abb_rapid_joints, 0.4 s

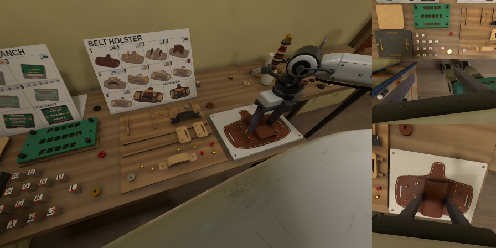R joints 70 96 -79 123 -93 82 35, 311 -436 39, 0 0 -100, -14 -99 0, 73. L joints 143 68 -100 117 127 -114 56, 300 309 314, 0 0 -100, 0 -100 0, 128. Torso joints 367. Base. Head -25 52. Camera 138 -32 471, 56 -26 -79, -43 -90 0
T_ROB_R: MoveAbsJ [70.1,96.2,-78.8,122.6,-92.9,81.8,34.8], vmax, fine, tool0;
T_ROB_R: g_MoveTo 72.5;
T_ROB_L: MoveAbsJ [142.5,68.0,-100.2,117.1,126.7,-114.4,55.5], vmax, fine, tool0;
T_ROB_L: g_MoveTo 128.0;
Set_torso [367.1];
Set_base [0.0,0.0,0.0];
Set_head [-25.4,51.9];

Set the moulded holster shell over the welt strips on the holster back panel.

T_ROB_R: g_MoveTo 87.5;
Set_base [-0.2,0.0,0.0];
Set_head [-25.2,51.8];
